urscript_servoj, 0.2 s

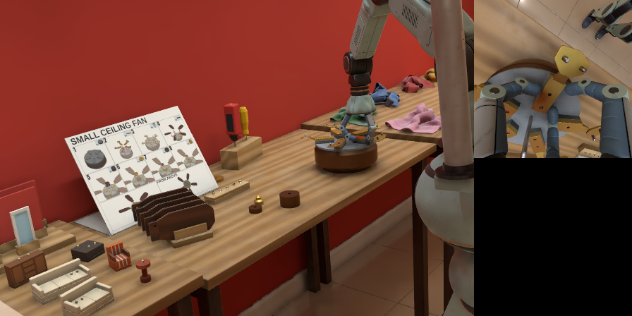R joints 34 52 83 5 46 -129, 465 -314 99, -6 5 -100, -3 100 6, 41, tips 0 -28 133, 25 14 133, -25 14 133. Torso joints 314. Base. Camera -505 1228 617, 68 -67 -29, -72 -68 -11
servoj([0.5865, 0.9010, 1.4406, 0.0829, 0.8104, -2.2448])
rq_move(181)
set_thumb([0.000, -0.028, 0.133])
set_index([0.025, 0.014, 0.133])
set_middle([-0.025, 0.014, 0.133])
set_torso([0.314])
set_base([0.000, 0.000, 0.0000])

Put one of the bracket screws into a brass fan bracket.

servoj([0.5871, 0.8845, 1.4438, 0.0815, 0.8240, -2.2436])
rq_move(182)
set_thumb([0.000, -0.028, 0.132])
set_base([0.000, 0.000, -0.0001])
